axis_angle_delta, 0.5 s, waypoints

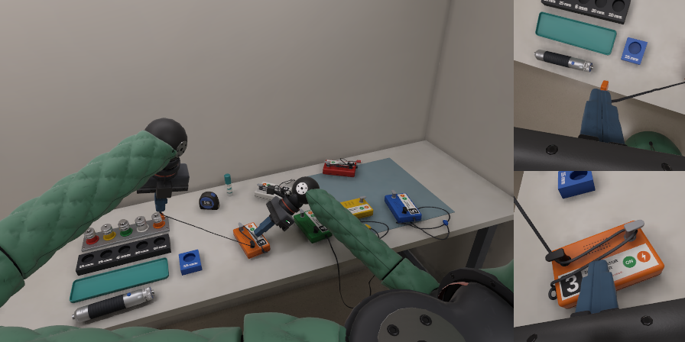R 797 231 43, 1 80 -60, 100 -1 0, 0. L 663 491 329, 26 25 -93, 6 -97 -24, 0. Camera -66 406 845, 82 -18 -54, -26 -96 -8

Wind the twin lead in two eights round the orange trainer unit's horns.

right position: -0.1 0.0 -0.9; rotation: -0.94 0.33 -0.06 1.0
left position: 0.8 0.6 0.7; rotation: 0.98 -0.21 -0.03 0.4; gripper: 0.0
